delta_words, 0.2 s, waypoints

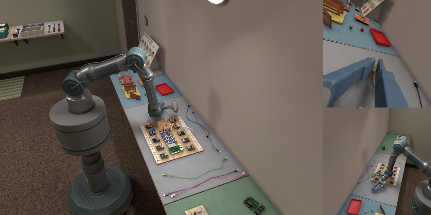R -25 1024 1468, 16 39 91, 97 -25 -6, 7. Base. Camera 1063, -2 58 81, 100 3 0

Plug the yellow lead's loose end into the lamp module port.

R up 2 near 2 tipnear 3 ccw 5 tipright 5 close 2 B500500500
